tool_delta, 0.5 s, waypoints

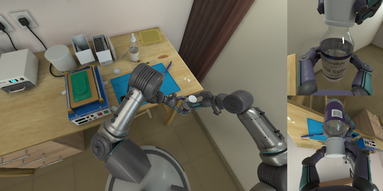R 205 472 257, -48 76 44, -62 6 -78, 30, tips 0 -21 96, 8 22 97, -8 20 97. L 202 540 262, 96 15 -24, -25 5 -97, 44, tips 0 28 95, 8 -27 97, -8 -27 96. Camera 665, 0 86 51, 100 0 0

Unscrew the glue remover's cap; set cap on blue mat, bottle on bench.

R499499500484500481482t500523490i500478493m500481493 L500500500500500500485t500470490i500525493m500525493
